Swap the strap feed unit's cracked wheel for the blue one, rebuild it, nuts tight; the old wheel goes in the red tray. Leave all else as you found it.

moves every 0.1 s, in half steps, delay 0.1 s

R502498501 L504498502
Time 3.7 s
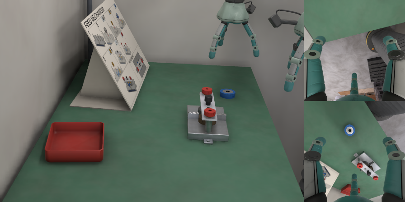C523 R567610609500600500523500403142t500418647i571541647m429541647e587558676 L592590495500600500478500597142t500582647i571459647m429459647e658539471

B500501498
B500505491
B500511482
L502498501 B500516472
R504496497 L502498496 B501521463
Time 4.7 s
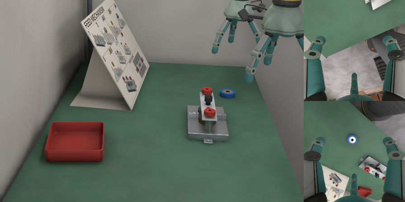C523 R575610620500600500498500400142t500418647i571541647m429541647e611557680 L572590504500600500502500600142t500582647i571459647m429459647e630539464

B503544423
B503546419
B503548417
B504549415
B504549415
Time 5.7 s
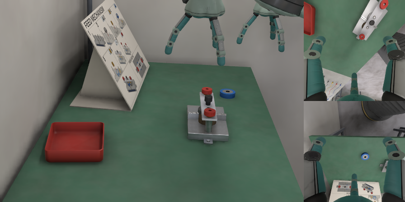C523 R603610637500600500443500418142t500418647i571541647m429541647e666558667 L535590542500600500558500582142t500582647i571459647m429459647e561539477

B502538434
B502535440
B502531447
B501526455
B500521463
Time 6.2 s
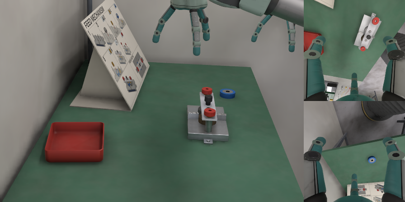C523 R614610639500600500427500432142t500418647i571541647m429541647e683558655 L528590560500600500573500568142t500582647i571459647m429459647e540539491

B500516472
B500511481
B500505491
hold
hold
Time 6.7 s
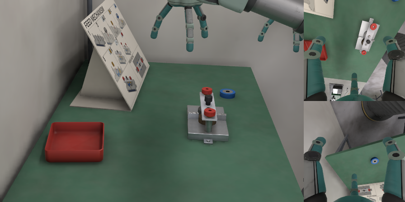C523 R618610639500600500423500436142t500418647i571541647m429541647e687557650 L527590565500600500577500563142t500582647i571459647m429459647e535539495

L519492511t500494500i495503500m505503500
L532490522t500488500i489506500m511506500
L546494533500502500500t500489500i490506500m510506500
L553504538t500491500i491505500m509505500
L554516541t500494500i490506500m510506500
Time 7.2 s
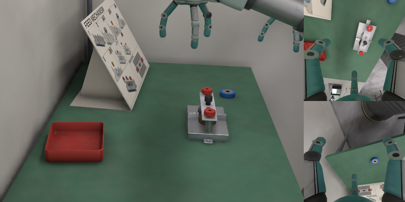C523 R618610639500600500423500436142t500418647i571541647m429541647e687557650 L533590570500600500578500563121t500569647i559466647m441466647e535538499

L552528540500502500500t500495500i490506500m510506500
L549538536t500495500i491506500m509505500
L545544532500502500500t500493500i490506500m510506500
L538552527500502500500t500492500i490506500m510506500
L534556522t500492500i490505500m510506500
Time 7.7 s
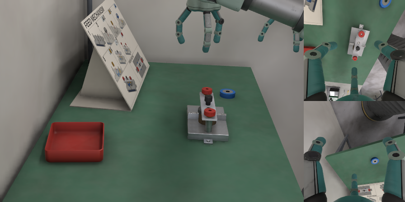C523 R618610639500600500423500436142t500418647i571541647m429541647e687557650 L542597577500600499578500562091t500559647i544475647m456475647e535542507

L531560519502504501500t500492500i490506500m510506500
L527562517t500491500i489506500m510506500
L523566513t500491500i489506500m511506500
L519566511500502500500t500489500i494503500m509505500
L515568509t500488500i495503500m505503500
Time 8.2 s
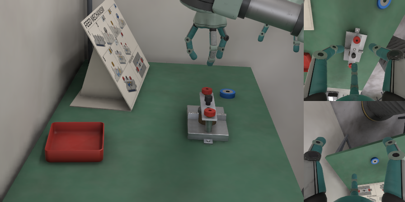C523 R618610639500600500423500436142t500418647i571541647m429541647e687557650 L547610580500600500579500561059t500545647i530483647m471483647e534549511

L513568506500502500500t500488500i496502500m503502500
L511564505t500495499i494504498m507504498
L507556503500502500500t500482494i476514489m524513489
L506538501t500496499i496502499m504502499
Lt500485495i486508493m513508493
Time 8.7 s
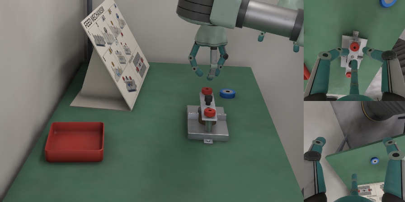C523 R618610639500600500423500436142t500418647i571541647m429541647e687557650 L548623582500600499580500560021t500525644i514492642m487492642e533556514

Lt500505503i512493505m487493505
hold
hold
hold
hold
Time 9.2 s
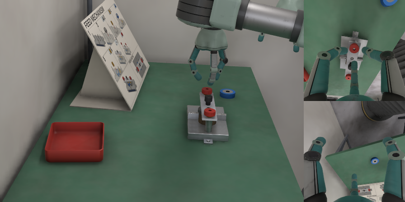C523 R618610639500600500423500436142t500418647i571541647m429541647e687557650 L549624582500600499580500560043t500530647i525485647m475485646e533557514

hold
L503496499
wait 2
L503506499
L503518499
L503530499
L501534498
L501532498
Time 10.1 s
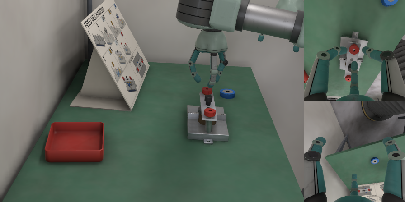C523 R618610639500600500423500436142t500418647i571541647m429541647e687557650 L549627582500600499580500560043t500530647i525485647m475485646e533559514

L501528498t500495500i497502500m503502500
L503520499t500488500i490506500m510506500
L503514499t500493498i492505497m508505497
Lt500497500i498501500m502501500
Lt500498499i498501499m502501499
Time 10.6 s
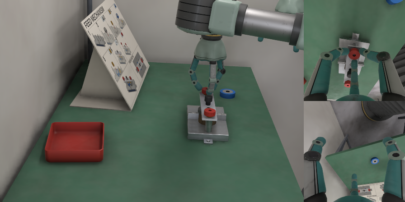C523 R618610639500600500423500436142t500418647i571541647m429541647e687557650 L549632582500600499580500560027t500522646i519489646m482490646e532561514

Lt500488496i486508494m514508494
Lt500480490i475514485m524514486
Lt500483492i478513487m521512488
hold
Li479513488
hold
L503498499500476500500
L501498498500432500500
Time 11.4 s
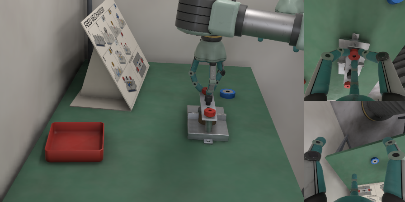C523 R618610639500600500423500436142t500418647i571541647m429541647e687557650 L549633582500600500580500560023t500519646i517490646m483491645e532562514

L501498498502390501500
L501498498502364501500
L501498498500352500500
L501498498500348500500t500481490i476513485m522513486
L501498498500348500500t500479489i473514483m525515484
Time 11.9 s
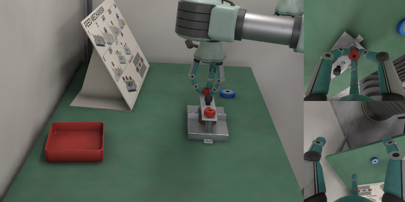C523 R618610639500600500423500436142t500418647i571541647m429541647e687557650 L549633582500600500516500599023t500519646i518491646m484490645e532566514

L501498498500348500500t500477487i470516480m527516481
L501498498500348500500
L501498498500348500500
L501498498500348500500
L502498496500348500500
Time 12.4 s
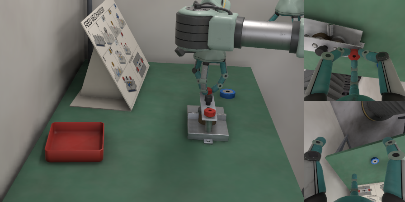C523 R618610639500600500423500436142t500418647i571541647m429541647e687557650 L548633582500600500423500563022t500519645i517490645m484490645e532572513

L502498496500348500500
L502498496500348500500
L504498497498348499500
L504498497498348499500
L503498499500348500500
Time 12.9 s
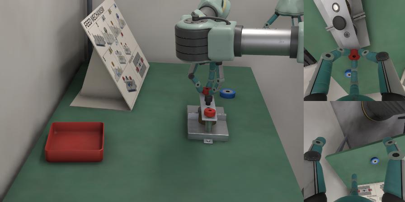C523 R618610639500600500423500436142t500418647i571541647m429541647e687557650 L548633582500600500406500465022t500519645i517490645m484490645e532579513

L503498499500348500500
L503498499500348500500t500488495i484509492m515509492
L503498499500348500500t500500501i499500500m500501500e510544511
L503498499500374500500t500501500i501499500m499499500
L503500499500418500500t500502500i502499500m498499500
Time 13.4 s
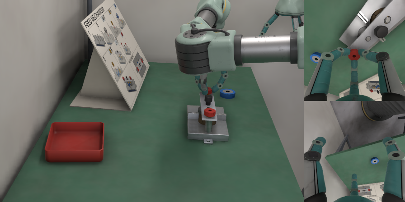C523 R618610639500600500423500436142t500418647i571541647m429541647e687557650 L548632582500600500482500402025t500521646i519490646m482490646e534586514

Lt500503499i502498500m497499500
L503498499
hold
Lt500502500i502499500m498499500
L501496498500508500500t500502500i502499500
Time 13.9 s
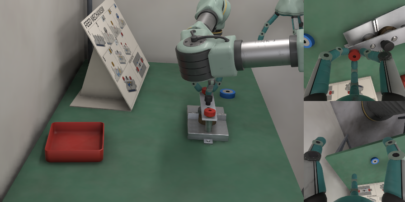C523 R618610639500600500423500436142t500418647i571541647m429541647e687557650 L549633582500600500508500400032t500524646i521488646m479488646e534588514

L501496498500546500500t500502501m498499501
L501498498500590500500t500502501m498499501
L501498498500626500500
L502498496500644500500i501499500
L501496498500650500500
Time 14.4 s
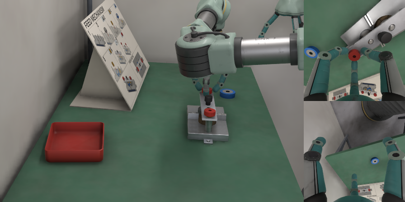C523 R618610639500600500423500436142t500418647i571541647m429541647e687557650 L548633582500600500462500408037t500527647i523487646m477487647e533583514

L503496499500652500500
L503496499500652500500
L503498499500652500500
L503498499500652500500
L503496499500652500500
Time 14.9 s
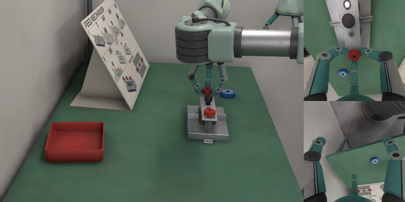C523 R618610639500600500423500436142t500418647i571541647m429541647e687557650 L548633582500600500401500486037t500527647i523486646m477487647e532576514

L501496498501652498500
L502496496501652498500
L502498496501652498500
L503496499502652501500
L503498499502652501500
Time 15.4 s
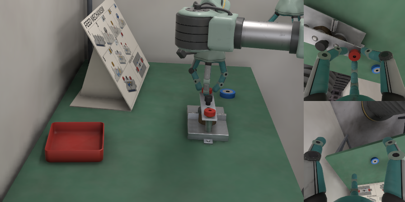C523 R618610639500600500423500436142t500418647i571541647m429541647e687557650 L548633582500600500438501579038t500527647i523486646m477487647e532569513

L503496499502654501500
L503496499500654500500
L501496498500652500500
L501498498500652500500
L501498498500652500500
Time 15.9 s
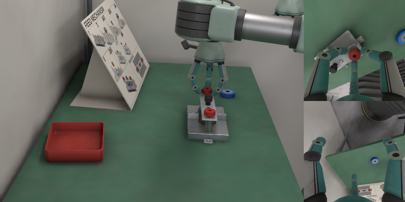C523 R618610639500600500423500436142t500418647i571541647m429541647e687557650 L548633582500600500537500593038t500527647i523486646m477487647e532563514

L503498499500652500500
L503496499500652500500
L503496499500652500500
L501496498500652500500
L501498498500652500500
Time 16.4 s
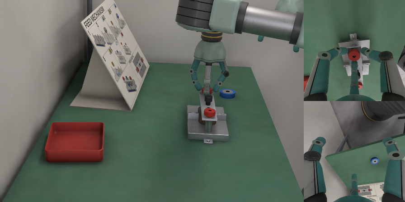C523 R618610639500600500423500436142t500418647i571541647m429541647e687557650 L548633582500600500599500515038t500527647i523486646m477487647e533558515

L501498498500652500500t500496500i497502500m504502500
L503498499500654500500t500495500
L503498499500646500500t500495500i497502500m505502500
L503496499500606500500t500495500i496502500m505502500
L503496499500560500500t500496500i496502500m504502500
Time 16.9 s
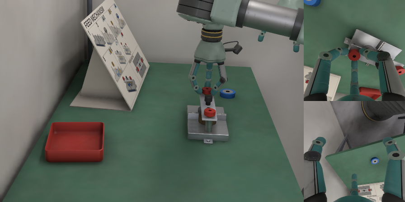C523 R618610639500600500423500436142t500418647i571541647m429541647e687557650 L548633582500600500564500423029t500522647i520488646m481489647e534554515

Lt500501500m500500499
L503498499500508500500t500496499i497502499m505503498
Lt500490496i491507495m513506494
Lt500487495i488508494m515508493
Li488508494
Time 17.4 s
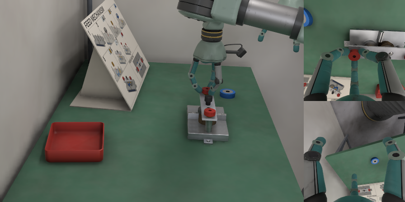C523 R618610639500600500423500436142t500418647i571541647m429541647e687557650 L548633582500600500549500413024t500520647i518489646m483490646e534554515

L501496498500474500500t500489495
L501496498500430500500
L501496498500388500500
L501496498500362500500
L501496498500352500500
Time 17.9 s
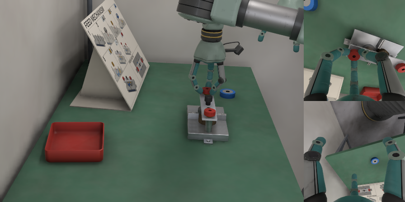C523 R618610639500600500423500436142t500418647i571541647m429541647e687557650 L548633582500600500584500445024t500519647i518490646m483490646e533556515

L501496498500348500500t500488494i486508492m514510492
L501496498500348500500t500486493i484509491m516511491
L501498498500348500500t500484492i482510490m517512490
L501496498499348502500
L501496498499348502500
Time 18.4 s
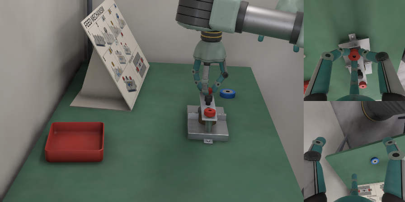C523 R618610639500600500423500436142t500418647i571541647m429541647e687557650 L549633582500600500590500544023t500520646i518490646m483490646e533560514

L501496498499346502500t500485493i483509491e497536501
L501496498500346500500
L501496498500346500500
L501498498500348500500
L501498498499348502500
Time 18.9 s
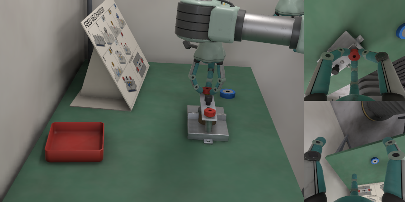C523 R618610639500600500423500436142t500418647i571541647m429541647e687557650 L549633582501600500507500600023t500520646i517490646m483491646e532566513

L501498498499348502500
L501496498499348502500
L502498496500346500500
L502496496500346500500
L502498496500346500500
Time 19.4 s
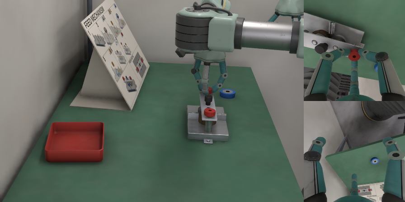C523 R618610639500600500423500436142t500418647i571541647m429541647e687557650 L548633582500600500417500556023t500520646i517490646m483491646e532572513

L502498496500348500500
L502498496500348500500
L502498496500348500500
L502498496498348499500
L502498496498348499500
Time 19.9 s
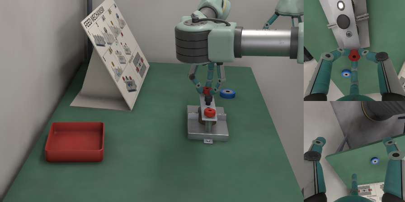C523 R618610639500600500423500436142t500418647i571541647m429541647e687557650 L548633582500600500410500457023t500519646i517490646m483490646e532579513

L501498498498348499500
L503498499500346500500t500492497i492506496m509506496
L503498499500346500500t500501500i499500500m500501500
L504498497500372500500t500502500i501499500m499500500
L501498498500418500500t500503500i502498500m498499500
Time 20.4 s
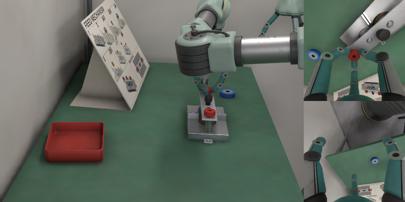C523 R618610639500600500423500436142t500418647i571541647m429541647e687557650 L548632582500600500491500400027t500521647i519489646m482489647e534586514

L501498498500460500500t500503500i503498500m497499500
Lt500505500i504497500m495498500
Li504498500
Li502499500
L503498499500508500500m499499500
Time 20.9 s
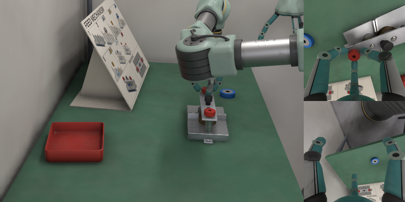C523 R618610639500600500423500436142t500418647i571541647m429541647e687557650 L548633582500600500508500400038t500527647i524486646m477487647e534587514

L503498499500546500500
L503498499500592500500
L503496499500628500500
L503496499500644500500
L501496498500650500500
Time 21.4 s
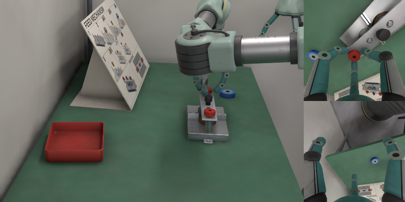C523 R618610639500600500423500436142t500418647i571541647m429541647e687557650 L549633582500600500452500412038t500527647i524486646m477486647e533583514

L501496498502652501500
L501496498502652501500
L503498499500652500500
L503498499500652500500
L503498499500652500500
